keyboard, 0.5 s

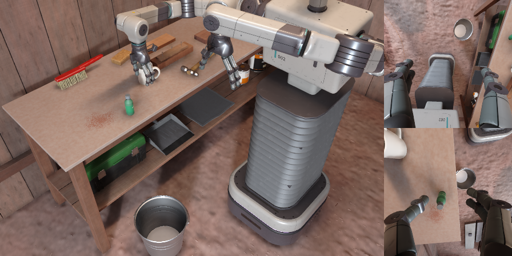R -218 925 1278, 1 100 0, 66 -1 -75, 73, tips 0 -46 145, 12 44 147, -12 44 147. L 82 710 993, 0 100 0, -71 0 70, 126, tips 0 75 145, 12 -74 147, -12 -74 147. Camera 1890, -1 69 72, 100 1 0

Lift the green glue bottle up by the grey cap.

R> a65 f19 s24 z5 L> s2
